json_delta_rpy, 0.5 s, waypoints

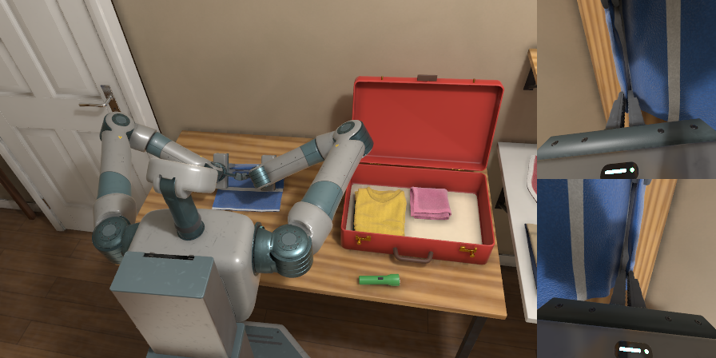R 656 -87 790, 77 -2 -64, 64 -1 77, 5. L 656 94 792, 76 -2 -65, -65 2 -76, 8. Base. Camera -578 -393 2050, 67 19 -72, 15 -98 -11

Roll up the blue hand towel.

{"right": {"position": {"x": -9.4, "y": 0.3, "z": -3.3}, "rotation": {"roll": -0.1, "pitch": -1.9, "yaw": 0.0}, "grip": 0.00}, "left": {"position": {"x": -10.0, "y": -0.6, "z": -4.0}, "rotation": {"roll": 0.0, "pitch": -2.2, "yaw": 0.0}, "grip": 0.05}}
